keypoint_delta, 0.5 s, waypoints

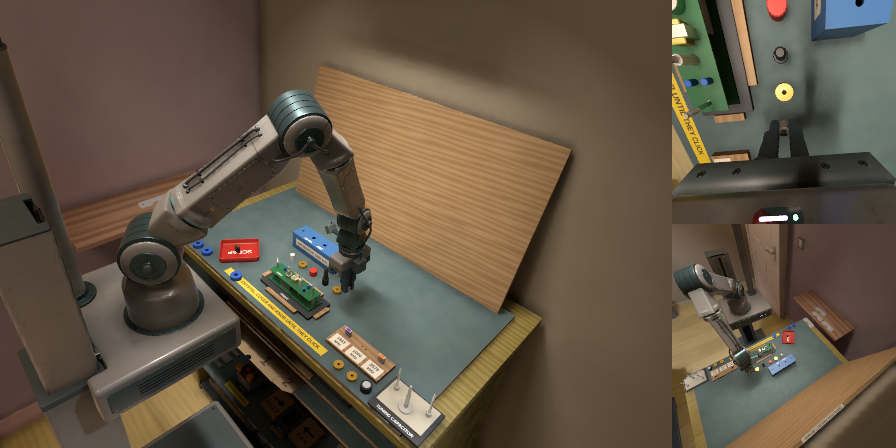R 86 818 919, 1 100 0, 72 -1 70, 12. Base. Camera 1700, 4 56 83, 100 -7 0

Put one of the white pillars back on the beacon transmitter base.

R412444468504500504497500497 B500500500
